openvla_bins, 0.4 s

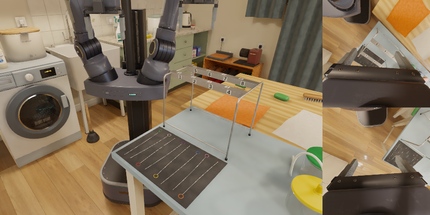R -198 -260 730, 0 87 49, 99 7 -12, 110. L 136 -317 776, 0 87 49, 99 7 -12, 110. Camera 497, 0 -87 -49

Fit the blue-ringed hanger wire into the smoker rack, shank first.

129 105 115 128 128 128 255 128 104 115 128 128 128 255
